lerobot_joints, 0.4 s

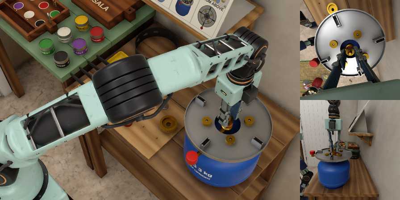R joints 49 47 43 85 -35 61 -84, 554 -205 250, 0 0 -100, 100 -8 0, 27. Torso joints 392. Camera -5 -518 1214, 38 43 -82, 73 -68 -2
{"j1.pos": 49.0, "j2.pos": 47.4, "j3.pos": 43.2, "j4.pos": 85.1, "j5.pos": -34.7, "j6.pos": 61.5, "j7.pos": -83.8, "grip.pos": 19, "t1.pos": 391.7}

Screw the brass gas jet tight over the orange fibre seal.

{"j1.pos": 41.0, "j2.pos": 43.5, "j3.pos": 29.9, "j4.pos": 85.1, "j5.pos": -23.9, "j6.pos": 58.0, "j7.pos": -35.3, "grip.pos": 0, "t1.pos": 391.4}
